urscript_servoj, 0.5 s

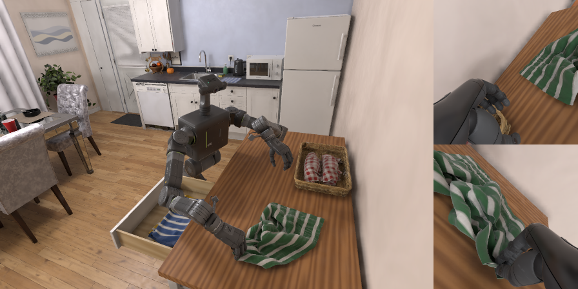R joints 56 43 -10 69 64 -79 -32, 623 -425 887, 12 6 -99, 88 45 13, 0, tips 15 37 125, 23 49 125, 5 50 126, -13 46 122, -28 49 109. L joints 85 13 -57 102 37 -106 61, 541 1 1012, 14 0 -99, -99 5 -14, 47, tips 15 -16 124, 21 -78 125, 4 -78 125, -12 -78 122, -27 -81 109. Torso joints 215. Base. Camera 1010 -882 1674, -63 62 -48, 72 69 -6
servoj([0.9745, 0.7535, -0.1801, 1.2062, 1.1228, -1.3712, -0.5506]) # right
rq_move(255) # right
set_thumb([0.015, 0.037, 0.125]) # right
set_index([0.023, 0.049, 0.125]) # right
set_middle([0.005, 0.050, 0.126]) # right
set_ring([-0.013, 0.046, 0.122]) # right
set_little([-0.028, 0.049, 0.109]) # right
servoj([1.4888, 0.2246, -1.0019, 1.7825, 0.6470, -1.8545, 1.0674]) # left
rq_move(130) # left
set_thumb([0.015, -0.016, 0.124]) # left
set_index([0.021, -0.078, 0.125]) # left
set_middle([0.004, -0.078, 0.125]) # left
set_ring([-0.012, -0.078, 0.122]) # left
set_little([-0.027, -0.081, 0.109]) # left
set_torso([0.215])
set_base([0.000, 0.000, 0.0000])

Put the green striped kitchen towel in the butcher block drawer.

servoj([0.7120, 0.8764, -0.0425, 1.5212, 1.1254, -1.3581, -0.3162]) # right
set_thumb([0.017, 0.058, 0.118]) # right
set_index([0.020, 0.039, 0.121]) # right
set_middle([0.004, 0.044, 0.123]) # right
servoj([1.4710, 0.2553, -0.9773, 1.8211, 0.6962, -1.7930, 0.9829]) # left
set_thumb([0.015, -0.016, 0.125]) # left
set_index([0.021, -0.077, 0.125]) # left
set_ring([-0.013, -0.077, 0.122]) # left
set_base([0.000, 0.000, 0.0002])
